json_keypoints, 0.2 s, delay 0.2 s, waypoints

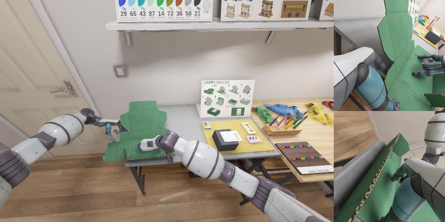R 603 77 817, 61 5 -79, -4 100 3, 80, tips 19 -12 151, 22 123 154, 9 54 93. L 669 277 832, -66 -47 -59, -68 70 20, 49, tips 22 -11 153, 22 -105 154, 9 -55 93. Base. Camera 147 -8 1524, 74 -6 -67, -8 -100 0
{"right": {"points": [529.5, 71.2, 911.9, 604.4, 26.9, 815.3, 600.7, 126.6, 818.3], "thumb": [19.4, -11.5, 151.2], "index": [22.0, 123.3, 154.4], "middle": [8.5, 54.2, 93.1]}, "left": {"points": [748.3, 332.8, 902.6, 645.8, 301.0, 838.7, 692.7, 252.5, 824.8], "thumb": [21.6, -10.8, 153.0], "index": [21.6, -105.2, 154.4], "middle": [8.5, -54.9, 93.3]}, "base": [0.0, 0.0, 0.000]}

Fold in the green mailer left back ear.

{"right": {"points": [532.4, 72.2, 897.9, 605.5, 31.9, 801.8, 603.0, 117.0, 801.9], "thumb": [25.8, -8.6, 151.9], "index": [27.7, 113.0, 156.7], "middle": [8.6, 54.1, 93.5]}, "left": {"points": [700.4, 366.0, 913.4, 605.6, 299.6, 866.9, 662.1, 273.6, 838.8], "thumb": [21.6, -11.0, 153.0], "middle": [8.5, -53.9, 93.3]}, "base": [0.1, 0.2, 0.000]}
